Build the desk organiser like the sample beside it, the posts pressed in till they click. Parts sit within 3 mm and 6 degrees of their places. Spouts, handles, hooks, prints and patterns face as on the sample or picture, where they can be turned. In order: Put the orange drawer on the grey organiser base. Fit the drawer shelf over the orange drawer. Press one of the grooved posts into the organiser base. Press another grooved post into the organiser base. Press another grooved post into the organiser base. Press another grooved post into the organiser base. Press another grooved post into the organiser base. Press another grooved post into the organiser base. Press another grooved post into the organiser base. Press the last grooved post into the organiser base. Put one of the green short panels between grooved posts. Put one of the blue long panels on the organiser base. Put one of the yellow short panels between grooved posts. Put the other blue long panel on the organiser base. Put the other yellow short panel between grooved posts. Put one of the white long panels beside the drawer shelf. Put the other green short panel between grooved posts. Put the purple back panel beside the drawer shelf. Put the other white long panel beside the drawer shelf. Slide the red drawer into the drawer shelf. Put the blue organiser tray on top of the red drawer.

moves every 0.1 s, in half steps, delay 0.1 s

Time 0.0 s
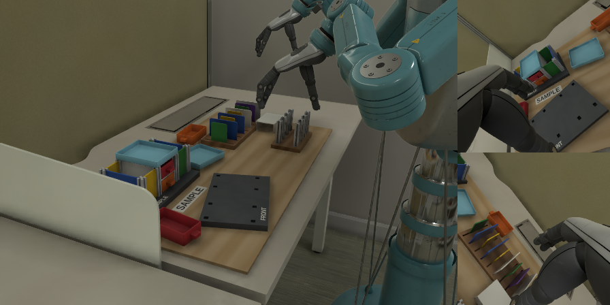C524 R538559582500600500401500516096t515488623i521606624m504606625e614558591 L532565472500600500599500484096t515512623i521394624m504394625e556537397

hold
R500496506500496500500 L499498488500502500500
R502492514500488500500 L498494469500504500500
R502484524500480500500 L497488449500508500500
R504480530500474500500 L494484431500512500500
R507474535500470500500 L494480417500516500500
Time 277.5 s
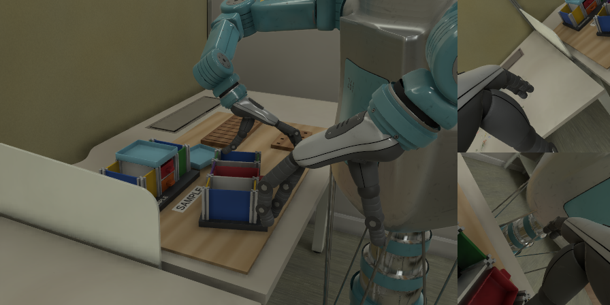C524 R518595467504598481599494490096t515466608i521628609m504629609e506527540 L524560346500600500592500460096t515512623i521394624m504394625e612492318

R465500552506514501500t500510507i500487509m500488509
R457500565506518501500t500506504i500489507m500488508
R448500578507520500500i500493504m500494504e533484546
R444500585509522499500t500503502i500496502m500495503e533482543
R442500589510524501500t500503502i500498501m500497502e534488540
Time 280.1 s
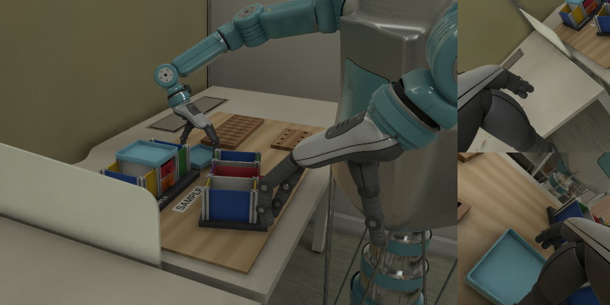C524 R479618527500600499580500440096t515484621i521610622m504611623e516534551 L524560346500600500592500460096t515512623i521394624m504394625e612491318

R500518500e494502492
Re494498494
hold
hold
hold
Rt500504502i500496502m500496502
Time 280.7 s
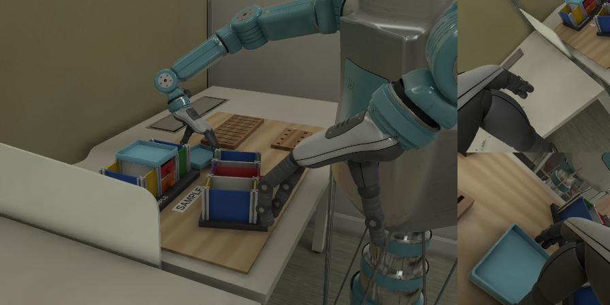C524 R479621527500600499580500440096t515484621i521610622m504611623e515535550 L524560346500600500592500460096t515512623i521394624m504394625e612491318

hold
Rt500504502i500496502m500496502
Rt500503502i500497502m500496501
Rt500503501m500496500
Rt500503501i500497501m500495500
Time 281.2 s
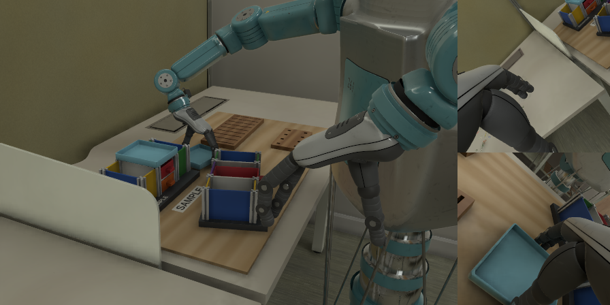C524 R479621527500600499580500440096t515488623i521605624m504604625e515535550 L524560346500600500592500460096t515512623i521394624m504394625e612492318

Rt500502501i500501500m500494500
Rm500499501
Rt500507502i500499500m500498500
Rt500513503i500494502m500497501
Rt500516503i500492502m500494500
Rt500514503m500493501
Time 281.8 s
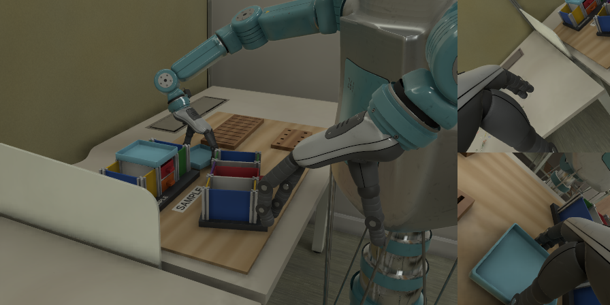C524 R479621527500600499580500440096t515492624i521605624m504603625e515535550 L524560346500600500592500460096t515512623i521394624m504394625e612492318

Ri500492503m500492501
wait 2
R500502500
hold
R500492500
R500472500
R501448494500502500500
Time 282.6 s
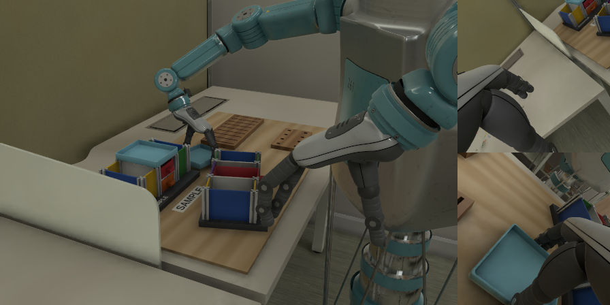C524 R479620527500600500580500440096t515491624i521604625m504602625e515535550 L524560346500600500592500460096t515512623i521394624m504394625e612492318

R503428491500506500500
R508416480500510500500
R514410467500516500500e525454534
R520416451500524500500e528456532
R526430437500532500500
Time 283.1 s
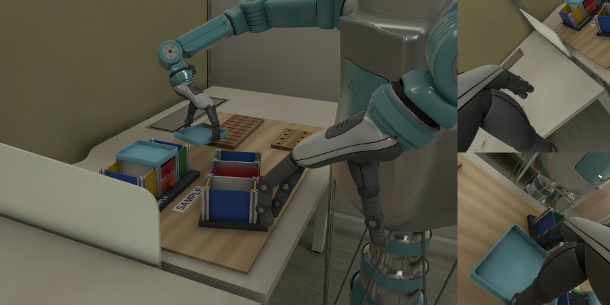C524 R481600522499600500574501433096t515491624i521604625m504602625e520525558 L524560346500600500592500460096t515512623i521394624m504394625e612492318

R528448431497536499500
R529464428497536499500
R529478428497536499500
R529488428497538499500
R529494428498538501500e510492508
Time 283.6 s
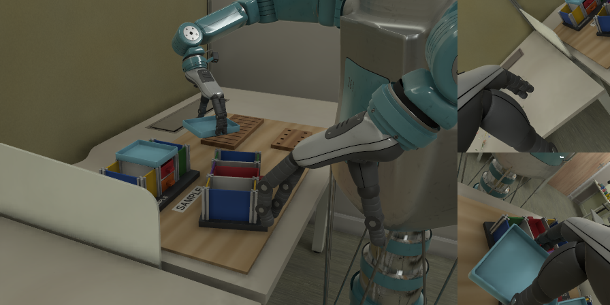C524 R489589501498600500546500411096t515491624i521604625m504602625e528520565 L524560346500600500592500460096t515512623i521394624m504394625e612491318

R529500428498538501500
R529502428498536501500t499514503
R529504428498536501500
R529508428498538501500
R531512427498538501500e477492484
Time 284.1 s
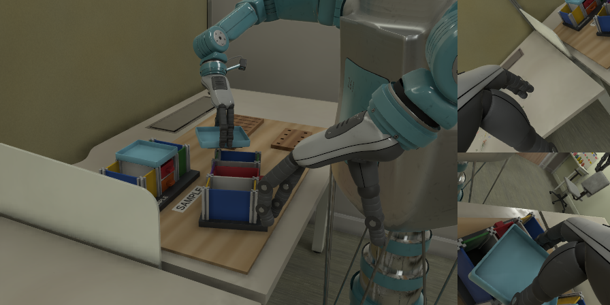C524 R496589484497600500517501402096t514491624i521604625m504602625e527519565 L524560346500600500592500460096t515512623i521394624m504394625e612491318

R528514433497534499500
R524516443497528499500
R518522459498522501500
R511524473498514501500
R506518487500508500500
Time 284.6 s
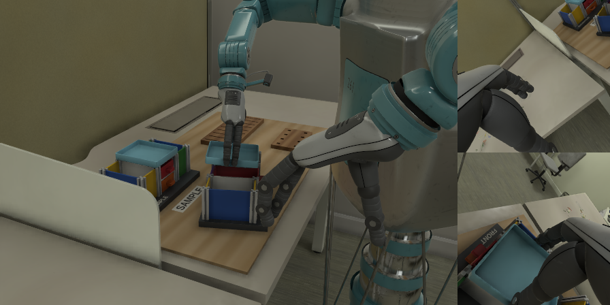C524 R502594470496600500492500400096t514491624i521604625m504602625e521519559 L524560346500600500592500460096t515512623i521394624m504394625e612492318

R502508496
R500502500
hold
hold
R500502500
R501506502497500499500
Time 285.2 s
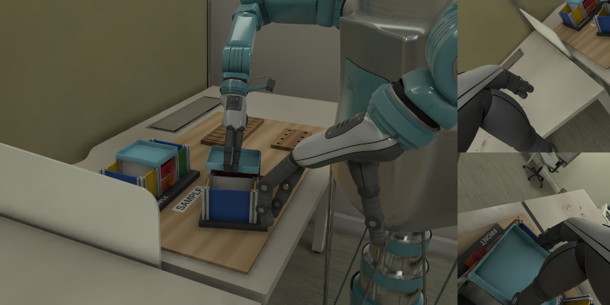C524 R503596469496600500489500401096t514491624i521604625m504602625e520521558 L524560346500600500592500460096t515512623i521394624m504394625e612492318

R501510502
R499510503
R498508501
R500508500
R500510500
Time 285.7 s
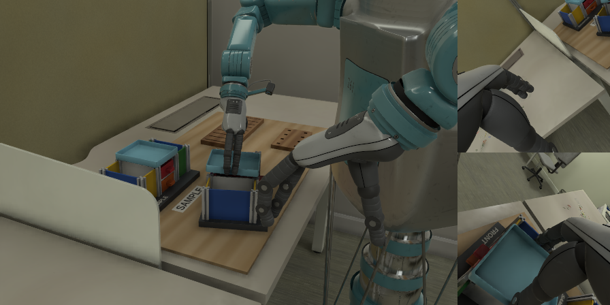C524 R503598469497600499490499401096t514491624i521604625m504602625e520522558 L524560346500600500592500460096t515512623i521394624m504394625e612492318

R500510500
R500510500
hold
R500498500
hold
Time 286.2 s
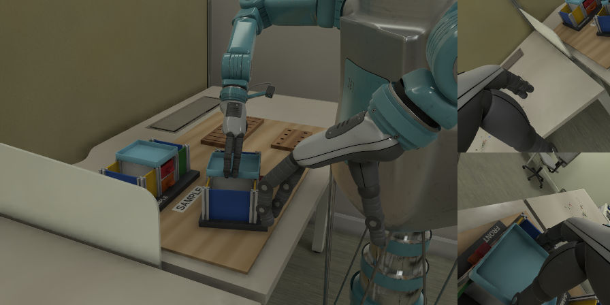C524 R503600469497600499489499401096t514491624i521604625m504602625e519523558 L524560346500600500592500460096t515512623i521394624m504394625e612492318

R500500500t501514503i499493502
hold
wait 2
R501500502t500509502i500494501m500495500
Rt500503501i500498501m500499500
Rt500499500i500501500m500501500
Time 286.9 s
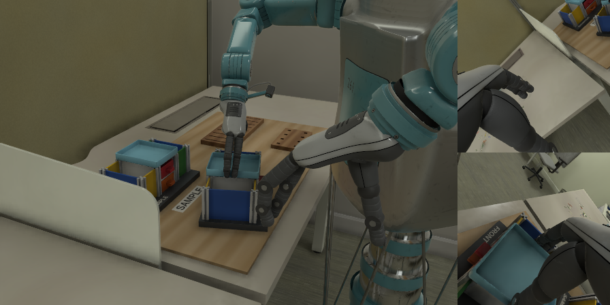C524 R503600469497600499490499401096t515491624i521604625m504602625e520523558 L524560346500600500592500460096t515512623i521394624m504394625e612492318

Ri500502499m500502500
Rt500499499i500502499m500502500
Rt500499500i500502499m500503500
Rt500494497i500509496m500506498
Rt500494497i500510495
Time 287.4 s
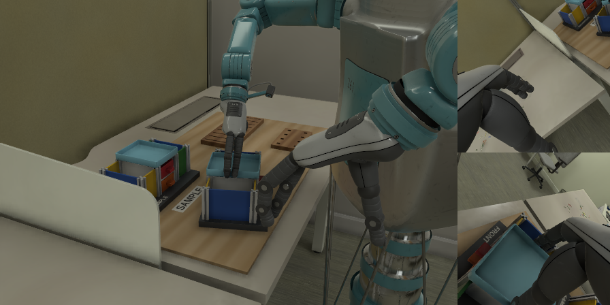C524 R503600469497600499490498401096t515489623i521605624m504605625e520523558 L524560346500600500592500460096t515512623i521394624m504394625e612492318

Rt500496498i500508495
Ri500502498
R500496500
R500480500i501501499
R497462499
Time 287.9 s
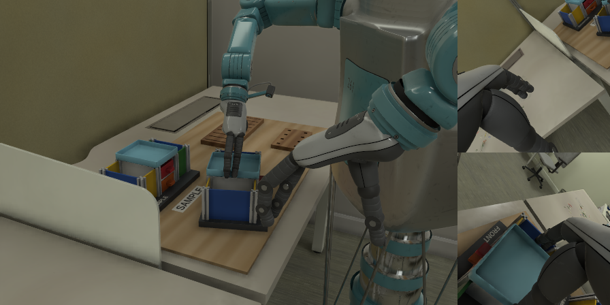C524 R503599469497600499489499401096t515484621i520607624m504610623e520523558 L524560346500600500592500460096t515512623i521394624m504394625e612492318

R492442503
R481432508
R461430517
R440438525
R426458533
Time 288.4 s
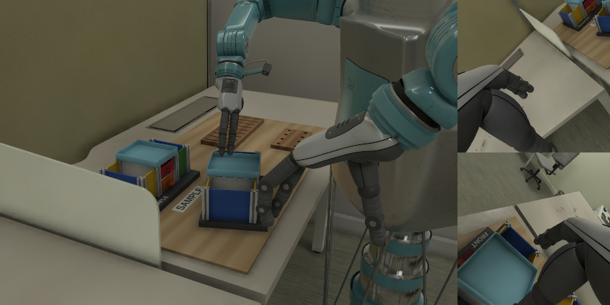C524 R499585471496600499489499401096t515484621i521606624m504610623e523516561 L524560346500600500592500460096t515512623i521394624m504394625e612492318

R416478537
R410492538
R413498539e483502485
R424500534e482500483
R438500527
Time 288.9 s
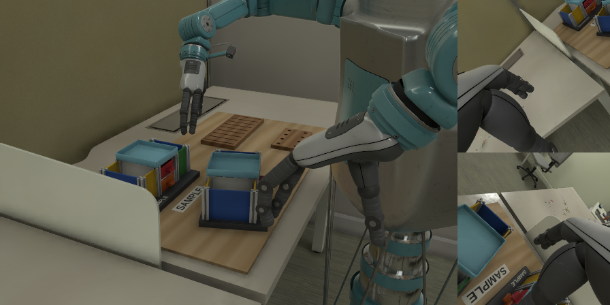C524 R477579480497600499490498401096t515484621i521606624m504610623e521516560 L524560346500600500592500460096t515512623i521394624m504394625e612492318

R457500519
R472502512
R486500504
hold
hold
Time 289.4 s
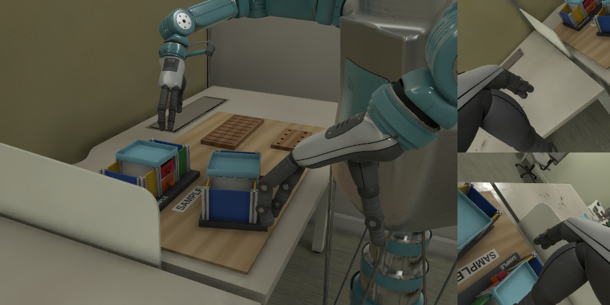C524 R467579485497600499490498401096t515484621i521606624m504610623e519516557 L524560346500600500592500460096t515512623i521394624m504394625e612491318

hold
hold
hold
hold
hold
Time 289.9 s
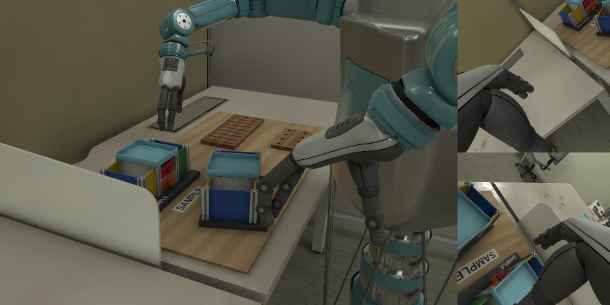C524 R467579485497600499490499401096t515484621i521606624m504610623e519516557 L524560346500600500592500460096t515512623i521394624m504394625e612491318

hold
hold
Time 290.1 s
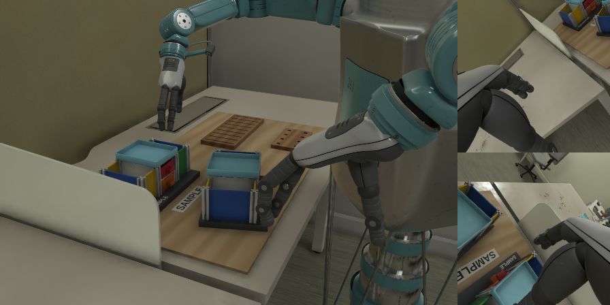C524 R467579485497600499490499401096t515484621i521606624m504610623e519516557 L524560346500600500592500460096t515512623i521394624m504394625e612491318

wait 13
Ri500503498
hold
hold
Ri500504498
done
